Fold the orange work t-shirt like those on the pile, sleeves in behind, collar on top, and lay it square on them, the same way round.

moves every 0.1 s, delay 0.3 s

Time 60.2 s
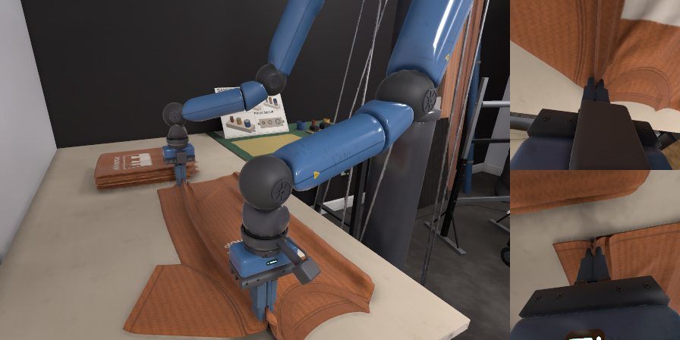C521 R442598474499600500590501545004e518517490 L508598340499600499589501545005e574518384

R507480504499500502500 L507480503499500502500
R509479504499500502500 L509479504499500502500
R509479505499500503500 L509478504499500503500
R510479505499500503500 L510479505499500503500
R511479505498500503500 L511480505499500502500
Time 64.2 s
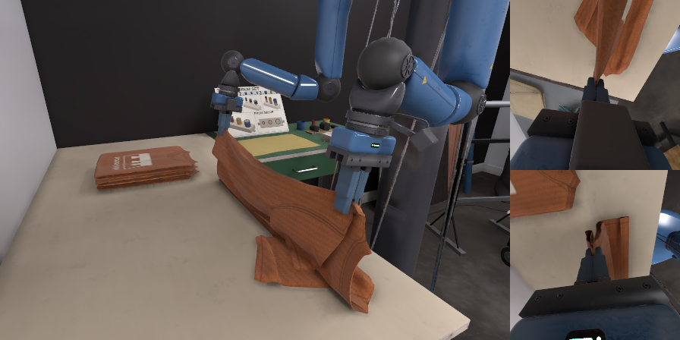C521 R477561491482598492588520544004e565523503 L543560357483598491588520544005e615522410

B500500500
hold
L502499501
hold
hold
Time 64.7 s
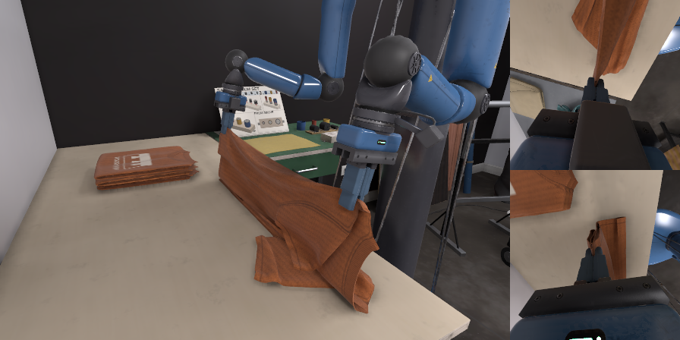C521 R477561491482598492588520544004e566523504 L544560357482598491588520544005e616522410

hold
hold
hold
hold
hold
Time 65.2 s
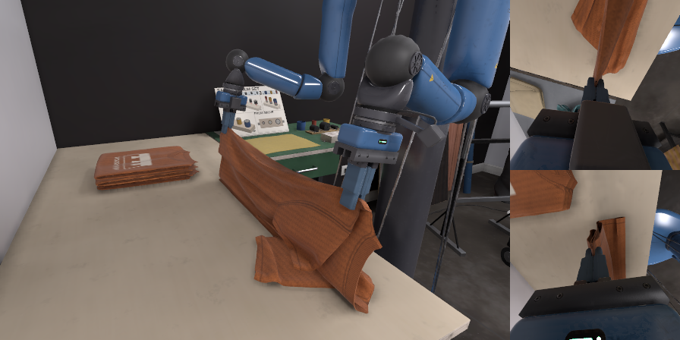C521 R478560492482598491588520544004e566523504 L545560358482598491588520544005e616522410

hold
hold
hold
hold
hold
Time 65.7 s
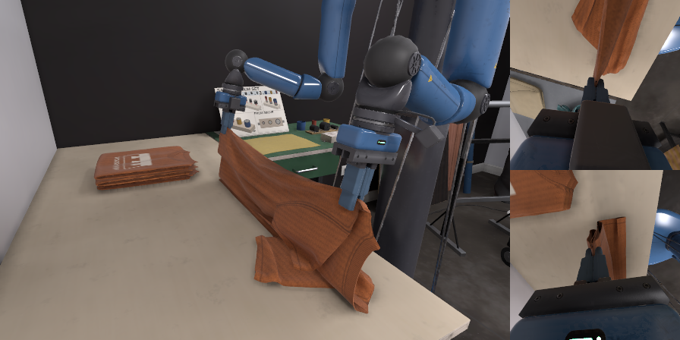C521 R478560492482598492588520544004e566523504 L545560358482598491588520544005e616522410

hold
hold
hold
hold
hold
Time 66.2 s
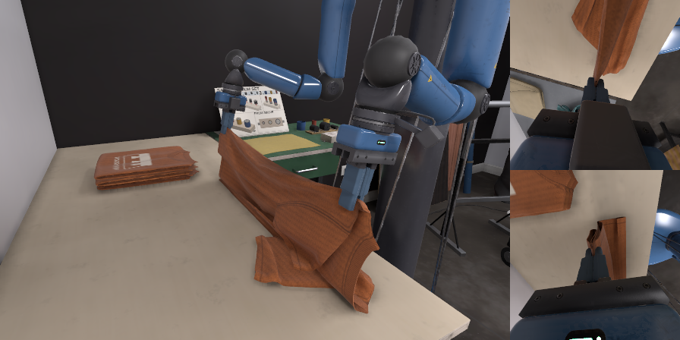C521 R478561492482598492588520544004e566523504 L544560358482598491588520544005e616522410

hold
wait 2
R501496501 L502497500
R502492502499500501500 L503494501500500501500
R503490502 L504492502
R504489502499500501500 L505490502499500501500
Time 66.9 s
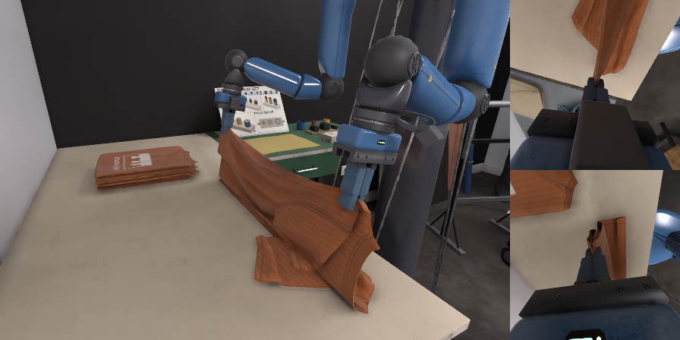C521 R478560492482598492588520544004e566523504 L545560358482598491588520544005e616522410

R505489503499500501500 L505488502499500502500
R506488503499500502500 L506487503499500502500
R507487503 L507487503
R507487504500500502500 L508487503499500501500
R507487504499500502500 L507488503499500502500
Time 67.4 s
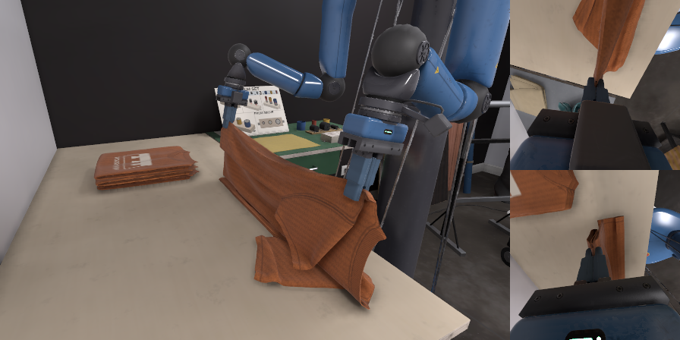C521 R480555493480598490587522543004e568522504 L547555359480597490587523543005e619522412

R507488503 L507488504
R507489503499500501500 L507489504500500501500
R506491503500500502500 L506491503499500501500
R505492503 L505493502499500501500
R504494502499500501500 L504494502
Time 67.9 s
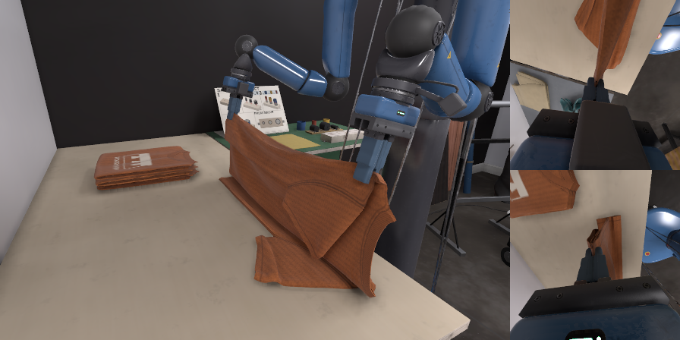C521 R484548495478597489587525543004e571522504 L551548361477597489587525543005e621522415

R502497501 L503496501
hold
hold
hold
hold
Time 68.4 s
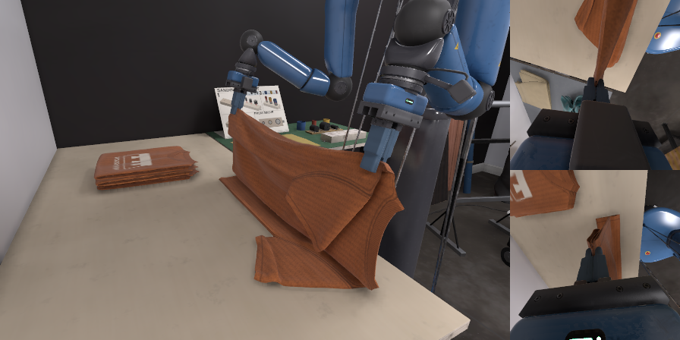C521 R486545496476596488586527543004e573522504 L553545362476596488586527543005e622522416

L500500500
hold
hold
hold
hold
hold
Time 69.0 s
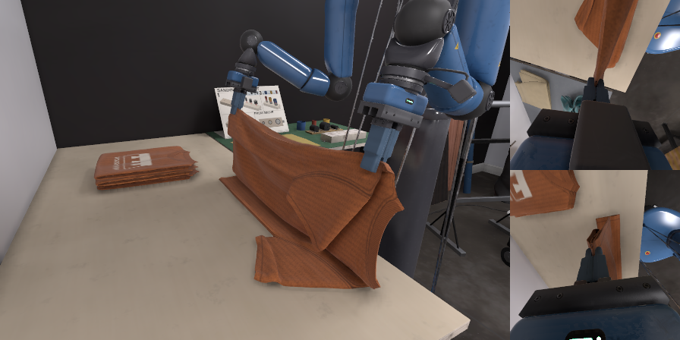C521 R486545496476596488586527543004e573522504 L553545362476596488586527543005e622522416

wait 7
R500502501 L500503500500500501500
R500505501501500500500 L500506500
R500507500 L499507500
R499507499500501499500 L498507499501500499500
R497507499500501499500 L498508498
R496508499501500499500 L497507498500500499500
R496508498 L496507498500500498500
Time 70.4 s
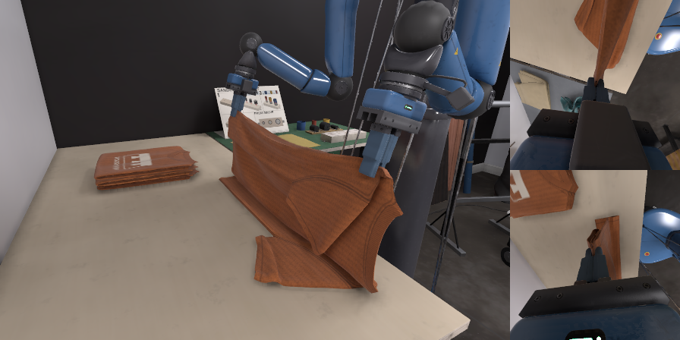C521 R486548496477597489587526543004e573522504 L552548362476596489586526543005e623521416

R496506498501500499500 L496507498
R494505497 L494506497501500499500
R491505496500500499500 L491505496501500499500
R489505495500500499500 L489505495501500499500
R488505494501500499500 L488505494501500498500
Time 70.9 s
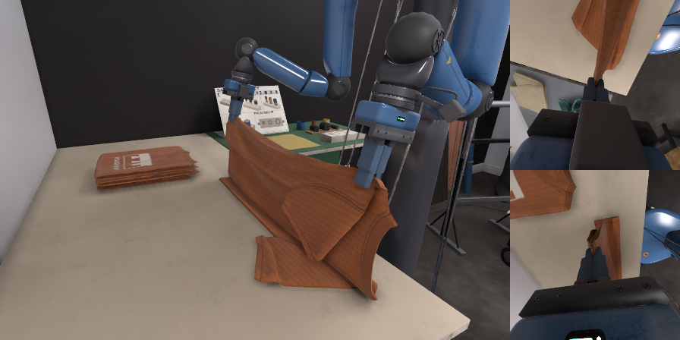C521 R483552495479597490587523543004e571522504 L550552360479597490587524543005e621522414

R487506494501500499500 L488505494
R488506494501500499500 L489506494500500499500
R488506494500500499500 L489507494500500499500
R489507494500500499500 L488507494501500499500
R488507494501500499500 L487507494501500499500
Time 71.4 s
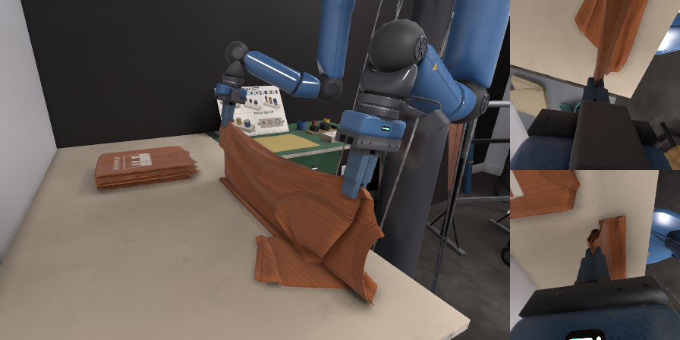C521 R477555491482598492588520543004e563523503 L544555357481598491588521544005e615523409

R487507494501500499500 L487507494500500499500
R487507494500500499500 L487508494500500498500
R487508495500500498500 L487508494501500498500
R487509494501500498500 L488509494
R488510494 L489509494501500499500
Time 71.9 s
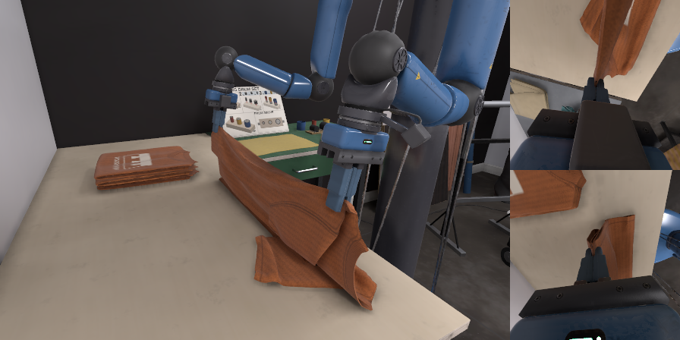C521 R470559488484599493588517544004e556522502 L536560354484598492588518544005e608522404

R489510495501500499500 L489510494501500498500
R489511495501500498500 L489511495501500498500
R489512495501500498500 L489512495501500498500
R490511495501500498500 L490511495501500498500
R494506497 L494506497
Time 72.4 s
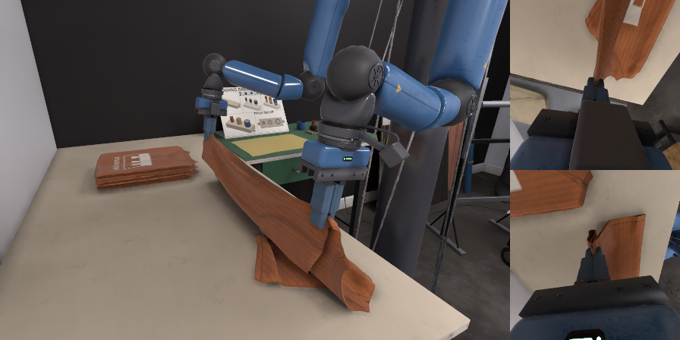C521 R463565485488599495589513544004e548521501 L530566350488599494589514544005e601522399

R498501499
hold
L501499500
hold
R500500500
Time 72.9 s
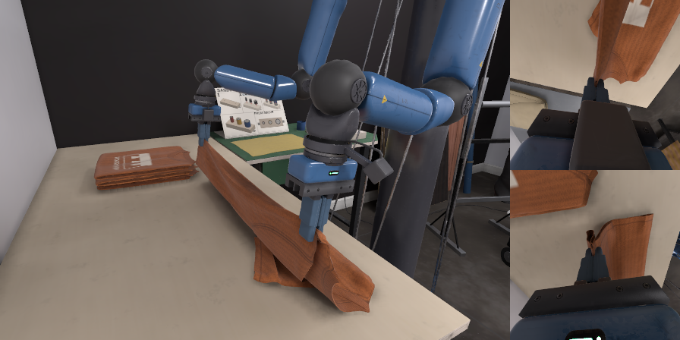C521 R460569483490599495589511544004e544520500 L527569349490599495589511544005e598521397

hold
hold
hold
hold
hold
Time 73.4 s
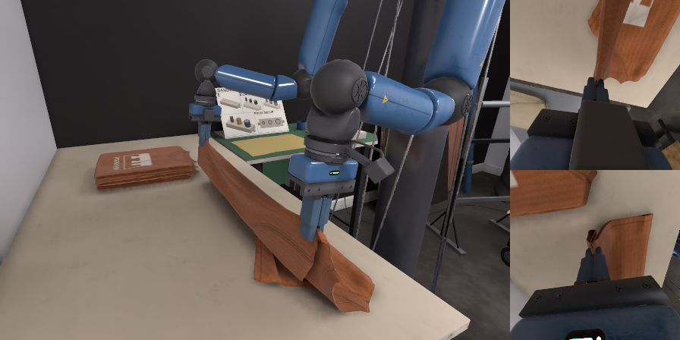C521 R460569483490599495589511544004e544520500 L527569349489599495589512544005e598521397

hold
hold
hold
hold
hold
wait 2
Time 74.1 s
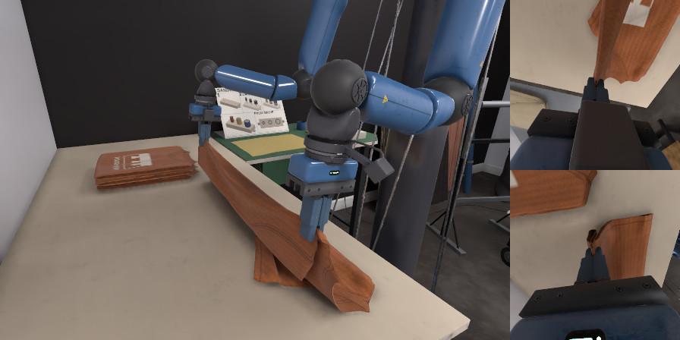C521 R460569483490599495589511544004e544520500 L527569349489599495589512544005e598521397

hold
R496506498500500499500 L496505497500500499500
R491512495501500498500 L491511495500500498500
R489514494 L489513495501500497500
R489513495501500499500 L489513495
R490513496501500498500 L490513495501500498500
R490512496 L491512495
R491512496501500499500 L491512496500500499500
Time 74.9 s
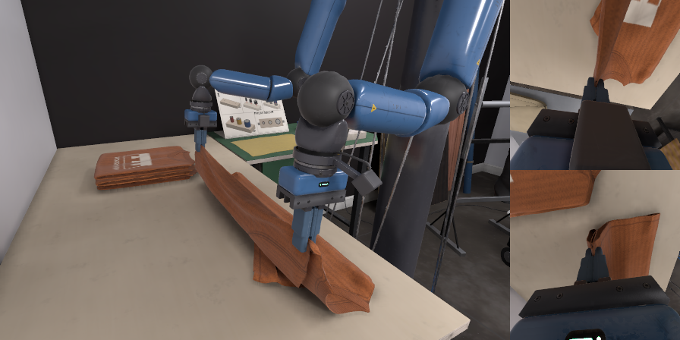C521 R456575481493600497589508544004e539519499 L523574347493600496589508544005e593520394

R492513496501500499500 L491513496500500499500
R491513496500500499500 L491513496501500499500
R491513496500500499500 L492513496501500499500
R491512496501500499500 L492512496500500499500
R493512496501500499500 L492512496500500499500
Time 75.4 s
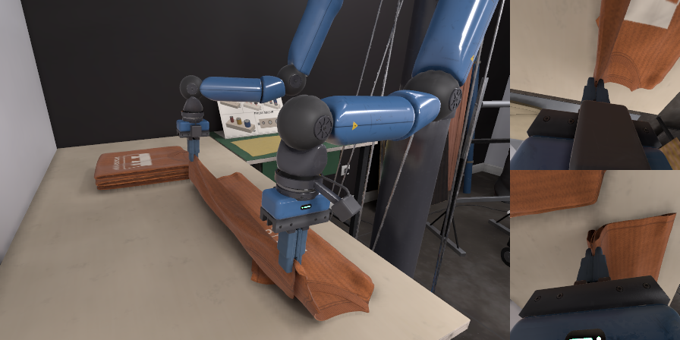C521 R451582479496600498589505544004e531516497 L518582344496600498589505544005e586517390

R493511496500500499500 L492511496501500499500
R493511496500500499500 L493511496
R492510497501500499500 L493510496500500499500
R492510497 L493510496
R493509496 L493510497
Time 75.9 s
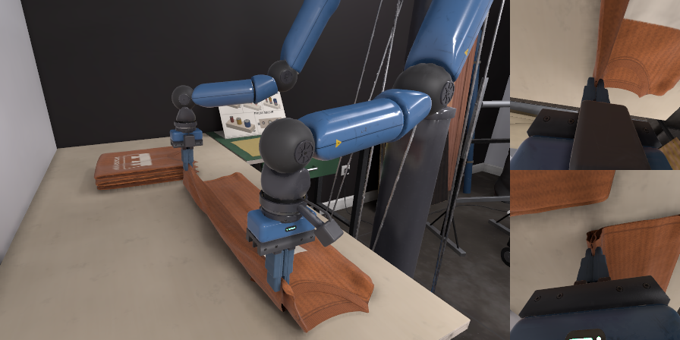C521 R447589476498600499589502545004e524513494 L513589342498600499590503544005e580514386

R494509496500500499500 L493509497500500500500
R493508497 L494508497
R494508497 L494507497500500499500
R495507497 L494507497
R495506497 L495506497
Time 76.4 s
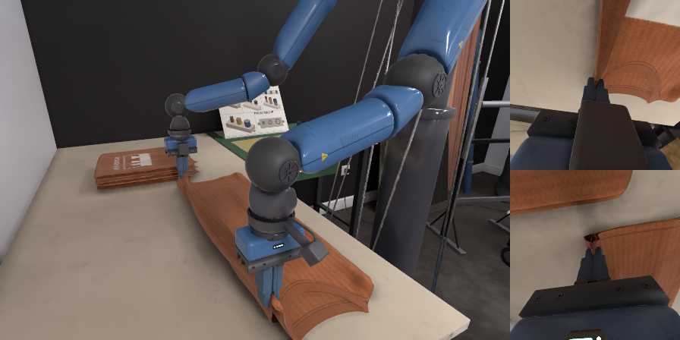C521 R442595474499600500589501545004e516508492 L509594340499600499590501544005e573510382

R495506498501500499500 L495506497
R495505498 L495505498501500500500
R496504498 L496504498
R497503499 L497503498
hold
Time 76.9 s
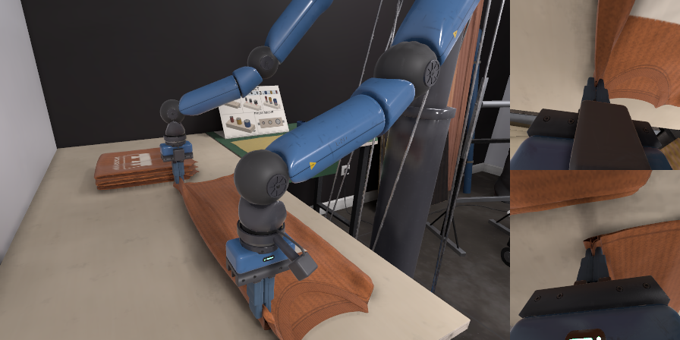C521 R439598473500600500590500545004e508502490 L506598338500600500590500544005e567505378

R500500500 L500500500
hold
hold
hold
hold
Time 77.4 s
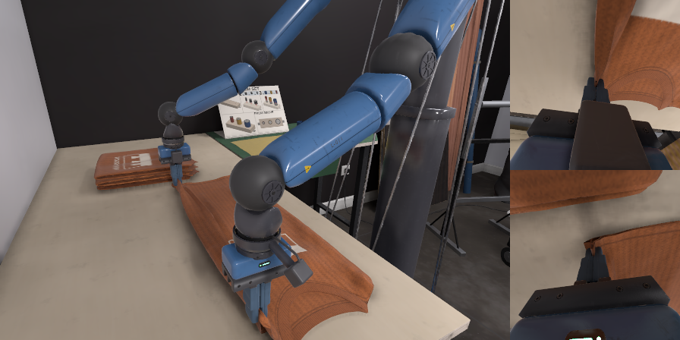C521 R439599472500600500589500545004e505499489 L505599338500600500590500544005e565503376

hold
R500499500
R499499500 L499499499
R497498500
R497498500 L498498498
R496498500 L498498497
R495498500 L497498497
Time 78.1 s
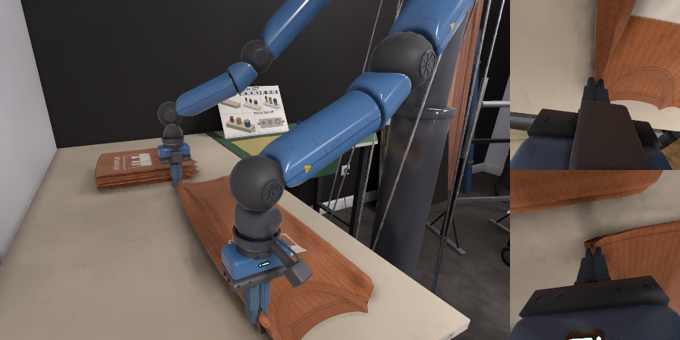C521 R438599472500600500589500545004e504498489 L505599338500600500590500544005e564503376

R495498499 L497498497
R495497499 L497498497
R497497500 L498498497
R498497500 L498498497499500500500
R498498500
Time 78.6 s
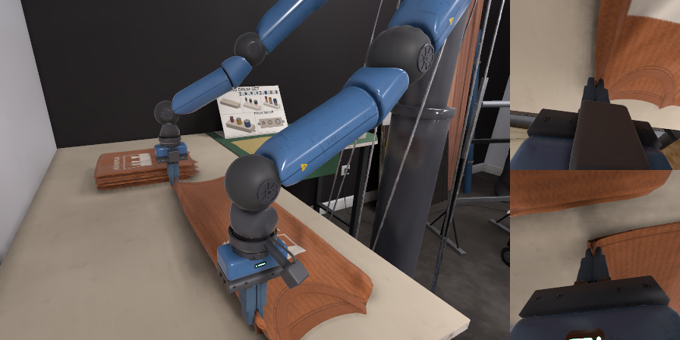C521 R435598472500600500589500545004e499493487 L503598336500600500590500544005e562500374

Re488485498 L499499499
hold
R500499500
hold
hold
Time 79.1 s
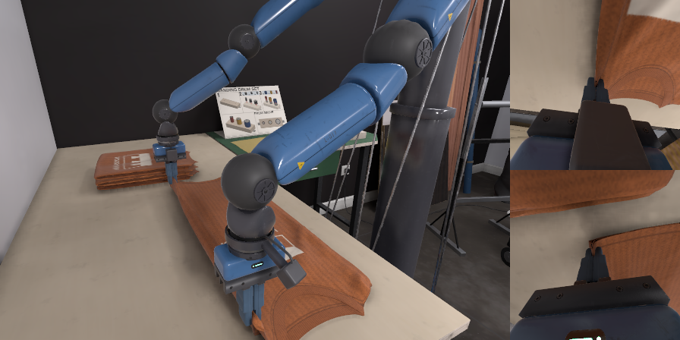C521 R435598472500600500589500545004e495488486 L502598335500600499590500544005e561499373

hold
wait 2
R500500501499500500512 L500499500501500500511
R500500501499501500524e503504502 L500499500501500500523
R500499500e504505501 L500499499
R499498499500500500536 L499498499500500500535
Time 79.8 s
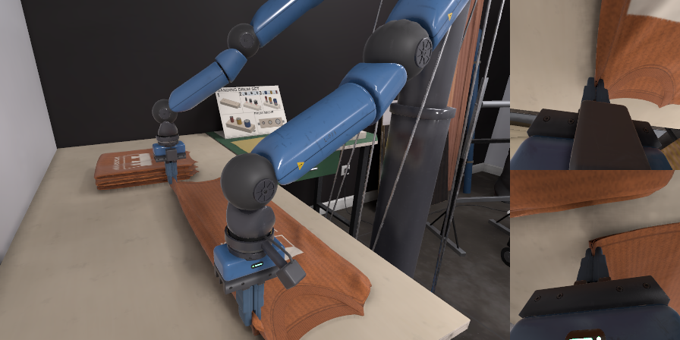C521 R435598472500600500589500545004e495488487 L503598335500600500590500544005e560499373

R499497499 L498497499
R498497499501500500527 L498496499500500500523
R498496499e502503500 L498495499
R497492499500500500506 L498493499500500500506
R497489499 L497489499
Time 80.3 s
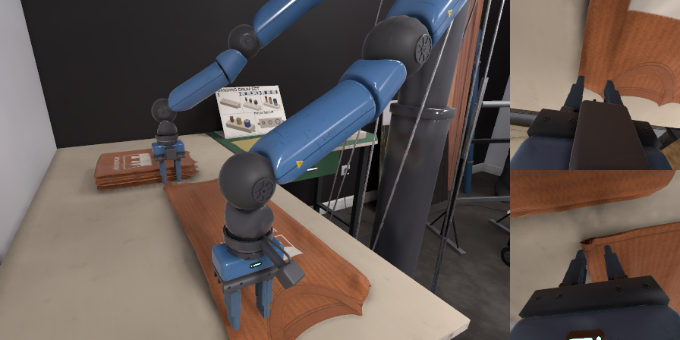C521 R434597471500600500590500544047e495489487 L502597335500600500590500544048e560498372

R498487499500500500506 L498486499500500500506
R499483499 L499483500
R501481500500500500506 L501481501500500500506
R503479501 L502479501
R504478502500500500504 L505479502500500500504
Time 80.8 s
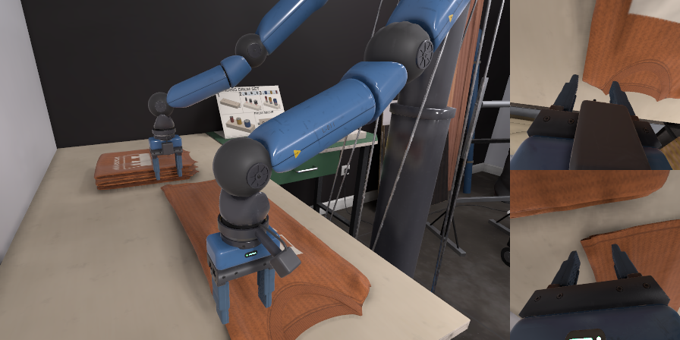C521 R432590471500600500590500544059e502497488 L501590334500600500590500544060e562501374

R506480503 L506480503
R507484504 L507483503
R505490503 L504490502
hold
hold
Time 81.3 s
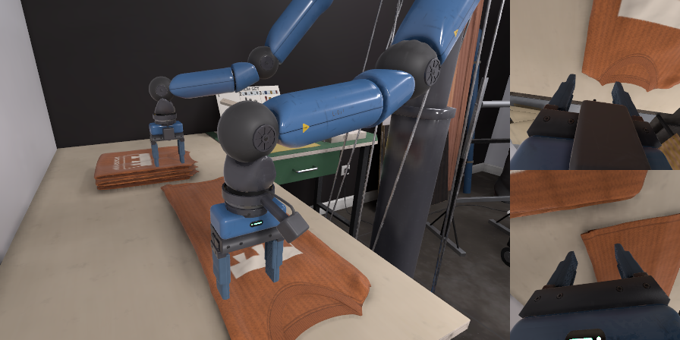C521 R435579472500600500590500544069e511505491 L503579335499600500590500544070e569507379

hold
L500500500
hold
B501503496
B503511483
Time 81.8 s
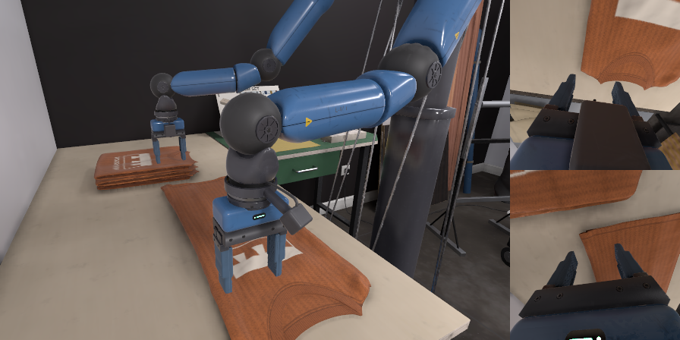C521 R435579472500600500590500544069e512505491 L503579335500600500590500544070e569507379

B505522465
B508532450
B510537442
B511539439
R500500498 B510537442
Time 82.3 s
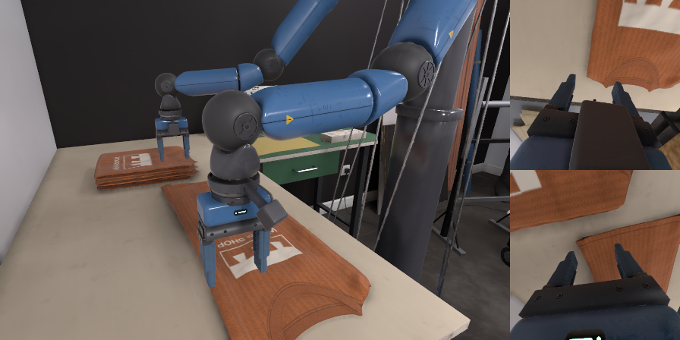C521 R439579481500600500594500535069e516505491 L493578338500600500593500535070e563507374

B508531450
B506521465
B503509483
hold
hold
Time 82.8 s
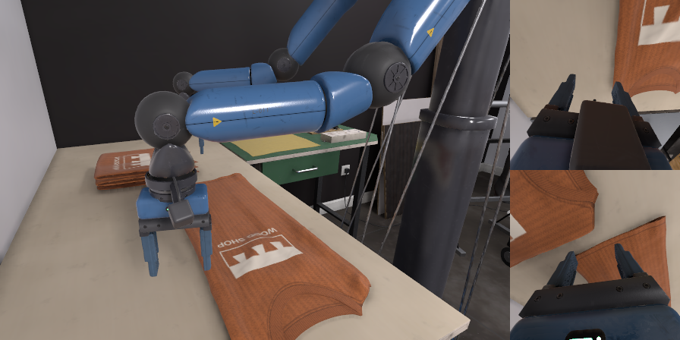C521 R448578493500600500599500516069e526505489 L473579343500600501599500516070e549507365

hold
hold
hold
L500501498
hold
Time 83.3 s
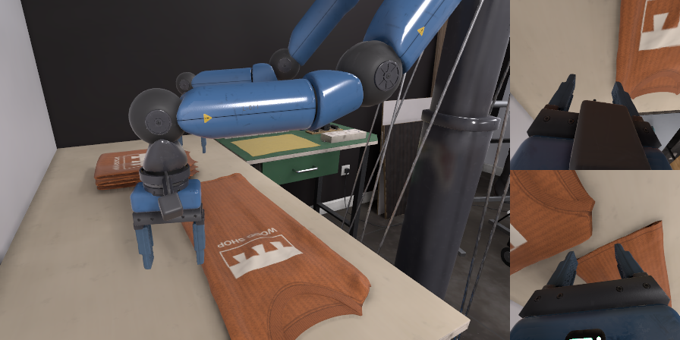C521 R448579495500600500599500515069e527505490 L472578345500600500599500516070e548507366

hold
hold
R502500499500501500503 L501499502500501500500
R504499496500502500500 L500500503500502500503
R507499493500503500500 L500500506500503500500
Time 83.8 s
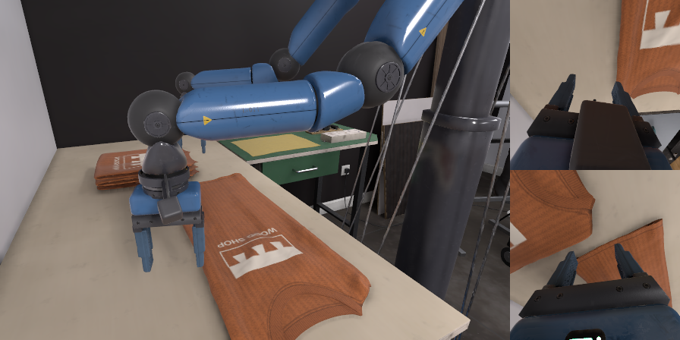C521 R448579495500600500599500515069e526505490 L472579344500600500599500516070e548507366

R509500490500505500500 L500500508500505500505
R513500487500507500500 L500500511500507500500
R516500485500509500504 L500499514500509500500
R519500482500510500500 L501499517500510500500
R521500480500511500500 L501500519500511500503
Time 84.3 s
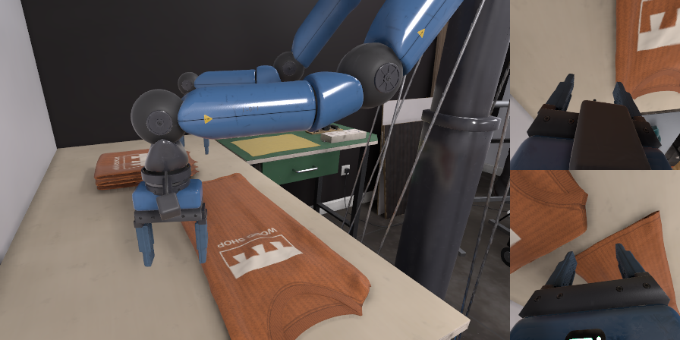C521 R452579490500600500600500507072e532508488 L472579348500600500600500508075e549508367

R522500477500512500500 L500500521500512500500
R524499475500513500503 L499499521500513500500
R526500474500513500500 L500499523500514500500
R527500473499514500500 L500500524500514500500
R528500472499515500500 L500500525500515500500
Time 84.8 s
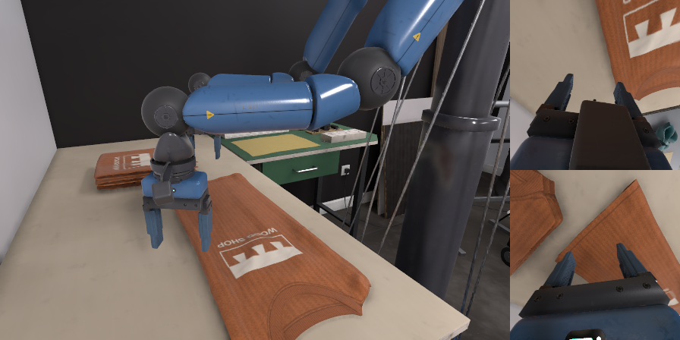C521 R464578478499600501599501485079e544515484 L472579358500600500599500485078e550509372

R529500471500515499500 L500500526500515500503
R529500470500516499500 L500500526501515500500
R529500470499516500500 L500500526501516500500
R529501471499516500500 L500500527500516500500
R529502471500516500500 L500502527500516500500
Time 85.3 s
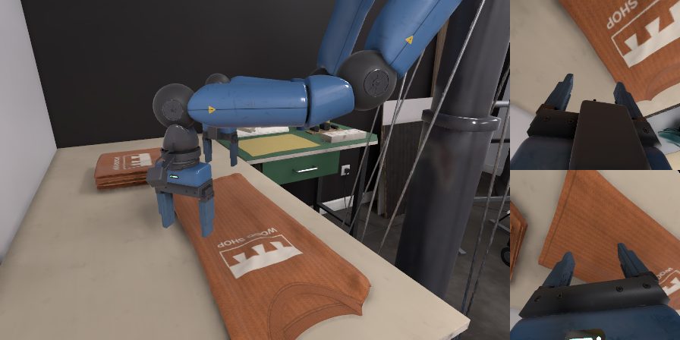C521 R480578463500600501590500457079e558520481 L472579372500600500591500458078e551510377

R529504471500515500500 L500504526500515500500
R528506472499515499500 L500506525500514500500
R526508473499514499500 L499507524500514500500
R525510474500514500500 L499509523500514500500
R524512476500513500500 L500511521501513501500
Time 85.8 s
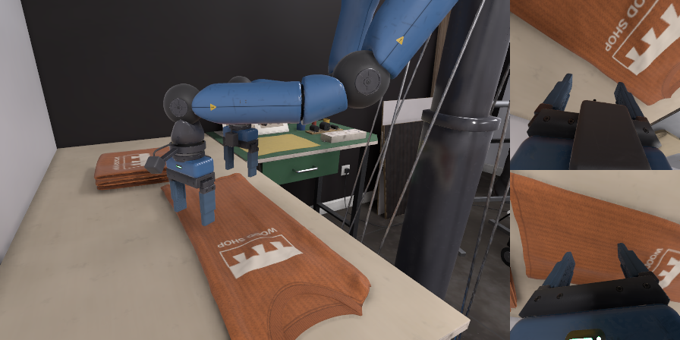C521 R498581445500600500572500430079e569522481 L471581388500600500572500431081e550509383

R522512477499512500500 L500512520501512501500
R520513479499511500500 L500512518500511500500
R518514482499510500500 L500513516500510500500
R516514485500508499500 L500514514500508500500
R513513487500506499500 L499513511500506500500
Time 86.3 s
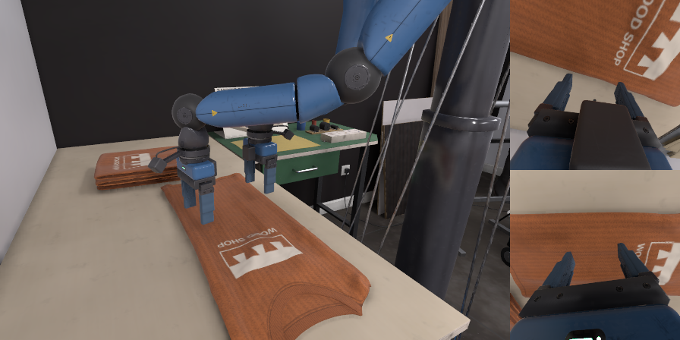C521 R509587433499600500555501417079e573522481 L471587399500600500555500417081e548507387

R509513490499505500500 L500513508500505500500
R507512494499504500500 L500512506500504500500
R504511497 L500511503
R501511499 L500510501
R500509499 L500509500
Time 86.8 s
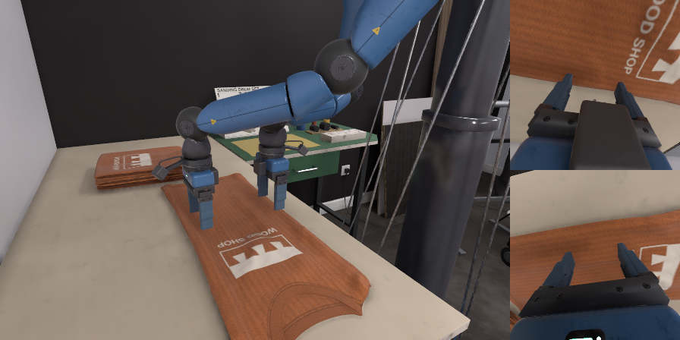C521 R515594427500600500545500411079e574522480 L471594404500600500545499411081e543504391

R500507500 L500507500
R500504500 L500504500
R500502500 L501503500
R500501500
hold
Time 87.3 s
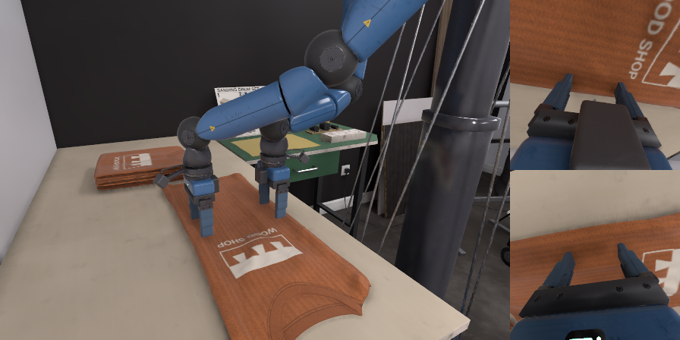C521 R516599427500600500545500410079e573522480 L471599405500600500545500411081e539501391

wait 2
R500500500 L500501500
R500502500 L500502500
R500503500 L499503500
R500504499 L500504499
R500505499 L500505499
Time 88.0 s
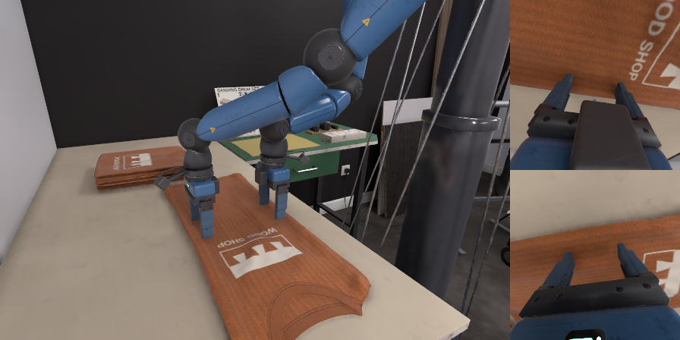C521 R516600427500600500545500410079e573522480 L471600405500600500545500411081e538500392

R500505499 L500506500
R500505500 L499505500501500501500
R500505500 L500504500501500501497e487486502
R500503500 L502503499500500500509e488487502
R500502500
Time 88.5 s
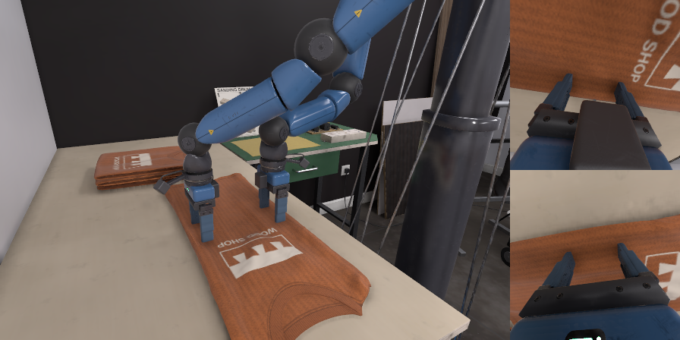C521 R516602427500600500545500410079e572522479 L471602405500600500545500411081e533495392

hold
hold
hold
hold
hold
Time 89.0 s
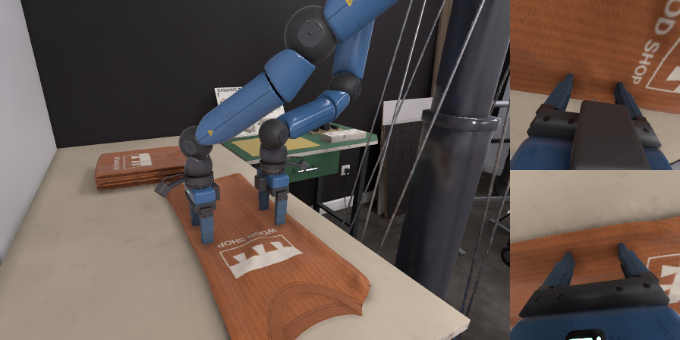C521 R516604427500600500545500410079e572522479 L471603404500600500545500411080e530491393

hold
hold
hold
R500501500 L501501500
hold
R500501500
hold
hold
Le508509498
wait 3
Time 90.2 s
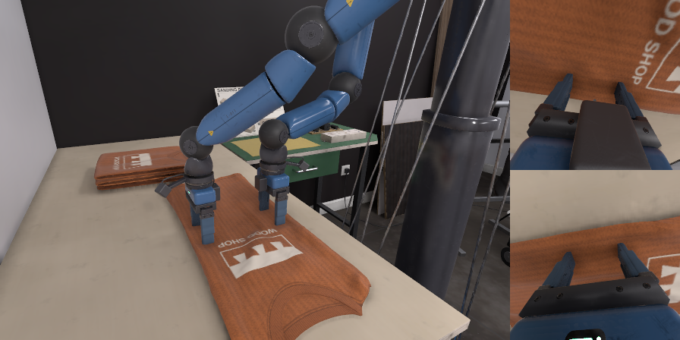C521 R516604427500600500545500410079e572522479 L471604404500600500545500411080e531493393

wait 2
L501498500
L501495501500501499500
L501493501
L501493501
L504496501
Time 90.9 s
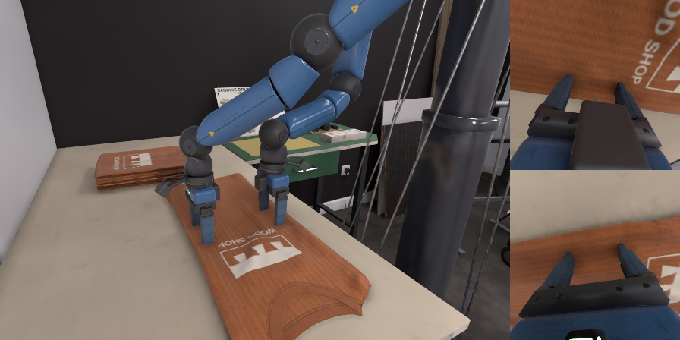C521 R516604427500600500545500410079e572522479 L472603404500600500545500410080e535497392

L504498502
L504501502
L503504502
L501505501
L500506500
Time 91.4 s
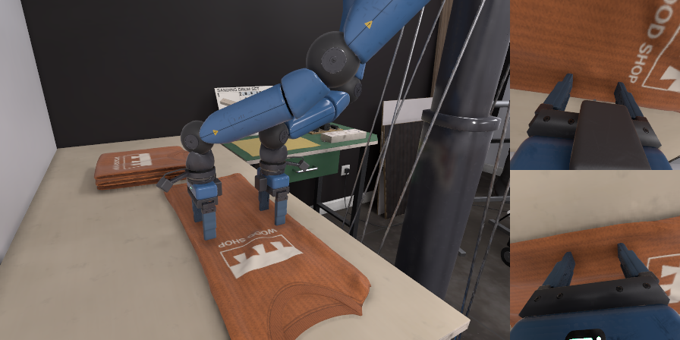C521 R516604427500600500545500410079e572522479 L473601405500600500544500410080e541502391

L500505500
L500504500
hold
hold
hold
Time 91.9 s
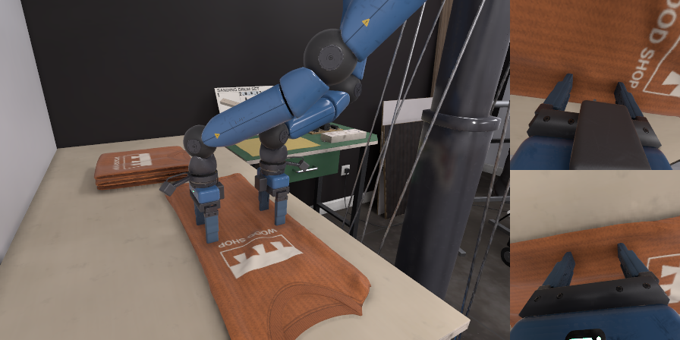C521 R516604427500600500545500410079e572522479 L474604405500600500544500410080e538499392

hold
R500502500 L501502500
L501503500
R500502500
hold
hold
